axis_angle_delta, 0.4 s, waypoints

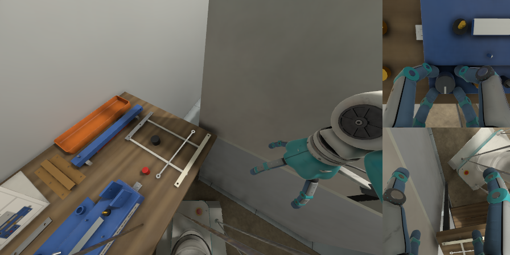R 242 -234 121, 0 -1 -100, 0 100 -1, 126, tips 0 -73 123, 72 0 123, 0 72 123, -72 0 123. L -77 273 45, 10 15 -98, 96 23 13, 39, tips 0 25 123, 23 0 123, 0 -27 122, -25 0 123. Base. Head 0 55. Camera 147 0 452, 57 0 -82, 0 -100 0

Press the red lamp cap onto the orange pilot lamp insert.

right position: 0.0 0.0 0.0; index: 0.0 0.0 0.0; middle: 0.0 0.0 0.0; ring: 0.0 0.0 0.0
left position: 1.6 -1.1 2.0; rotation: -0.18 -0.05 0.98 4.2; gripper: 1.0; thumb: 0.0 -0.9 -0.3; index: -1.0 0.0 -0.4; middle: 0.0 1.2 -0.3; ring: 1.1 0.0 -0.4
